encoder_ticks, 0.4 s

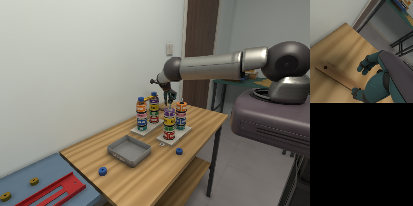R joints -6 98 -74 50 54 47 57, 671 -313 872, 1 0 -100, 9 -100 0, 37, tips 15 21 124, 24 73 125, 6 73 125, -10 40 66, -21 39 60. Torso joints 816. Base. Camera 61 599 1283, 59 -73 -35, -78 -63 0
1983,3159,1209,2620,2663,2581,2693,37,15,21,124,24,73,125,6,73,125,-10,40,66,-21,39,60,816,0,0,2048

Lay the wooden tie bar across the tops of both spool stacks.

2004,3173,1194,2570,2650,2611,2737,38,15,21,124,24,73,125,6,72,126,-10,40,66,-21,39,60,816,0,0,2048
